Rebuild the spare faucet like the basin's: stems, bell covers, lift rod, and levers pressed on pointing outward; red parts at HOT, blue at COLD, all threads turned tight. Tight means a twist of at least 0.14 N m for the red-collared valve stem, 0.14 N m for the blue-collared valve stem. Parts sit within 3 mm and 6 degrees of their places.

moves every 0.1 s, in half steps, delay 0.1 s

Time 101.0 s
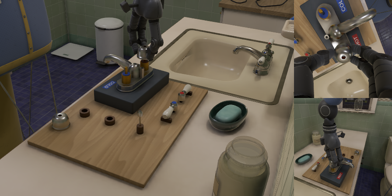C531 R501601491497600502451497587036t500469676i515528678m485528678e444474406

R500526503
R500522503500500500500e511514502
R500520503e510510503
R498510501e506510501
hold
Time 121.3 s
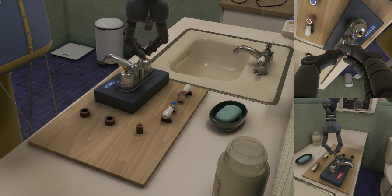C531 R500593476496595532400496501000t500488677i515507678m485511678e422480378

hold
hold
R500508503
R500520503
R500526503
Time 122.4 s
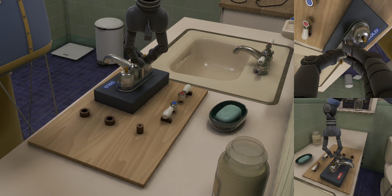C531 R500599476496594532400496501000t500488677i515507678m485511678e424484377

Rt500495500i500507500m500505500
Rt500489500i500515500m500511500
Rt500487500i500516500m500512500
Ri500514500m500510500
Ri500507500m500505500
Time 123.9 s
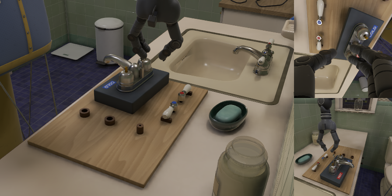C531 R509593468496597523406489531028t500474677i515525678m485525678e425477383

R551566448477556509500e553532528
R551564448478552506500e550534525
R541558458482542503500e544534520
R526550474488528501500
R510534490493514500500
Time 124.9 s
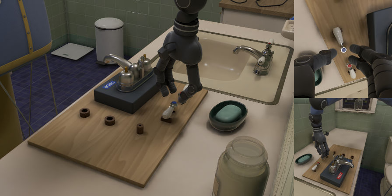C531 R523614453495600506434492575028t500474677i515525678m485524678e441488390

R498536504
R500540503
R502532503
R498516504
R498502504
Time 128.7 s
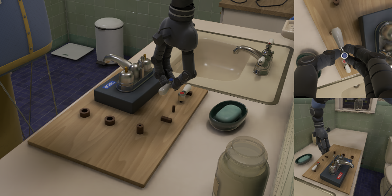C531 R518604455495600506434492575008t500484676i515512677m485515678e436482389

R409454542501506502500t500522490i500484493m500480491e457472482
R409456544501504502500t500524488i500482492m500478490e459476481
R412464542502504503500t500525487i500481491m500476489e464484481
R438492530502504503500
R464520519
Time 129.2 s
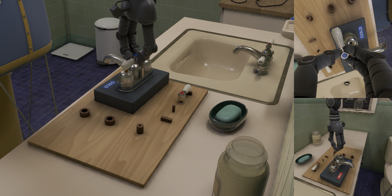C531 R493593466496600507438492578007t500484676i515512677m485515678e423474384

R485522511t500523489i500483492m500478490
Rt500518492i500487494m500482492
Rt500517493i500487495m500483493
hold
R500500503t500518492
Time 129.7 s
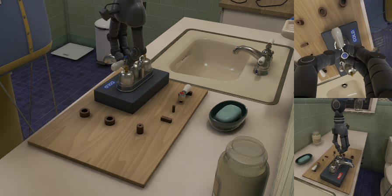C531 R488596468495600508439491579007t500484676i515512677m485515678e424476382

R501506502500500503500
R501512502
R500514503
R498512504
R500510503501502502500
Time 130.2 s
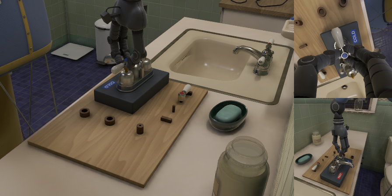C531 R489599468494599508439490579008t500484676i515512678m485515678e425478382

R500510503
R500506503
hold
R500498503
hold
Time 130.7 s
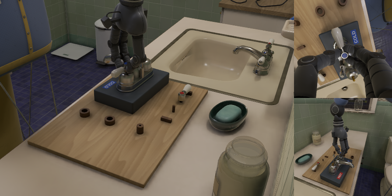C531 R489601468493599508440489579008t500484676i515512678m485515678e426480382

hold
R500504503
R500510503
R500514503t500519491i500486494m500481492
R500520503t500521490i500484493m500479491
R498526501t500524488i500482492m500478491e510510503
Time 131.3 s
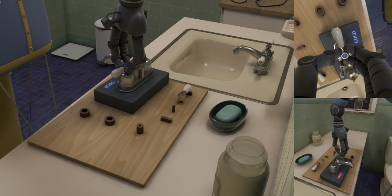C531 R489602468493599509440489579007t500484675i515512677m485515678e427481382

R497528502t500525487i500481491m500478490e510510503
R498524504t500524488e512518499
hold
hold
R498514504
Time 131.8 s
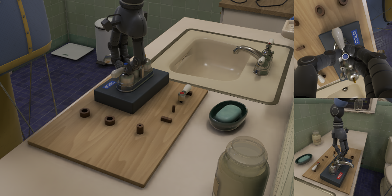C531 R489603468493599509440489579005t500486674i515512676m485514677e427481382

R498506504
R498498504
R498492504
R498492504
hold
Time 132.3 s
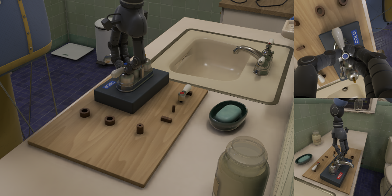C531 R489602468493599509440489579006t500485675i515512676m485514678e427481382

hold
Rt500513495i500490497m500489496
Rt500501500i500500501m500500501
Rt500499500i500501500m500501500
Rt500498499i500502499m500502499
Rt500497499i500504499m500503499
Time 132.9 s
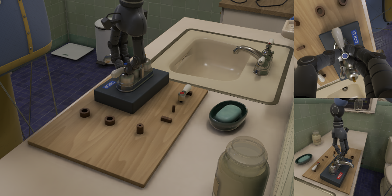C531 R489602468493599508440489579009t500483676i515513678m485516679e427480382

Rt500494500i500509500m500508499
Rt500492501i500510501m500508500
Rt500495501m500505500
Ri500503501
hold
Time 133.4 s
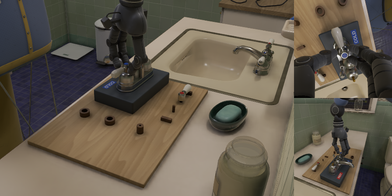C531 R489602468493599508440489579027t500475676i515524678m485524678e427480382

R500486503498498501500
R500466503
R508448504499492498500
R524438502500480497500e488460521
R546452501499472498500
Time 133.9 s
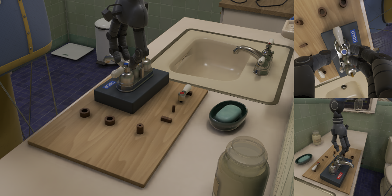C531 R489595468493599508437490577028t500474676i515524678m485524678e425476383

R570484501499466498500
R587514501499460498500
R596526497499454498500e558504559
R598532498499450496500e560506565
R594536501499448496500
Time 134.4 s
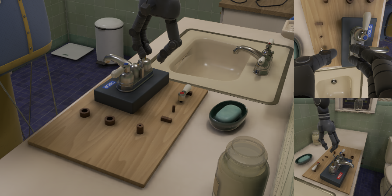C531 R510593467491599505414490550028t500474676i515524678m485524678e434472397

R583550502499452496500
R563572501498458497500
R538576502498466497500
R516564501499478496500
R501538502499490496500e514520502
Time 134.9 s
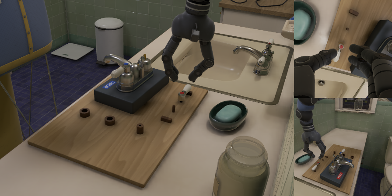C531 R530609467491600501401491511028t500474676i515524678m485524678e450479411

R497514502499496498500
hold
hold
R500500503
hold
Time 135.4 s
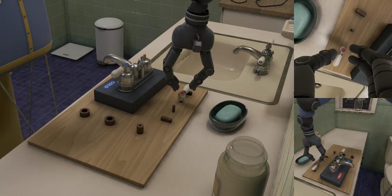C531 R530614467492600501400492505028t500474676i515524678m485524678e451480411

hold
R500498503
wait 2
R500518503
R499536506
R501540504
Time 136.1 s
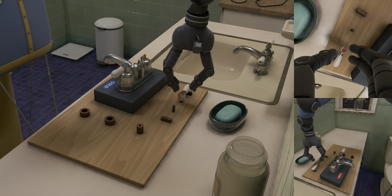C531 R530616467492600501400492506028t500474676i515524678m485524678e452482411

R500532503
R498518501
hold
R498496501
hold
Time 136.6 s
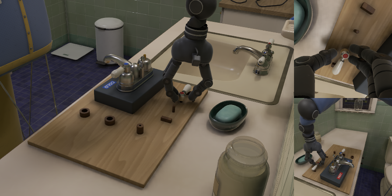C531 R530623467492600501400492505028t500474676i515524678m485524678e455486411

hold
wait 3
R500496503
hold
hold
hold
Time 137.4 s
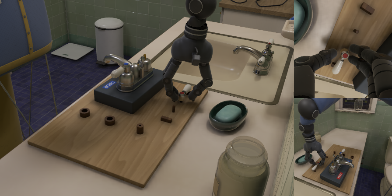C531 R530623467492600501400492506028t500474676i515524678m485524678e454486411

Rt500504501i500495500m500495500
hold
Rt500504500i500495500
Rt500506500i500495500m500495500
Ri500495500m500495500
Rt500505500i500495500m500500499
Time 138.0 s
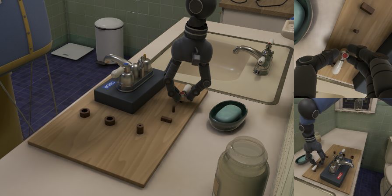C531 R530623467492600501400492506015t500481677i515518678m485519678e454486411

Rt500505500i500494500m500501500
Rt500502499i500499499m500498499
Rt500511495i500492496m500489497
Rt500519491i500486494m500482494
Rt500519491i500485494m500483494
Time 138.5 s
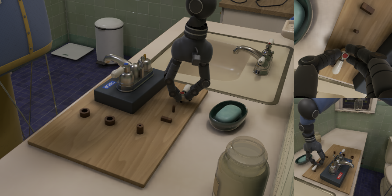C531 R530623467492600501400492506009t500484676i515514678m485518678e454486411

Rt500519491m500483494
Rt500520490i500486494
Rm500482493
Rt500520490i500485494
R498486501t500521490i500484493m500481492
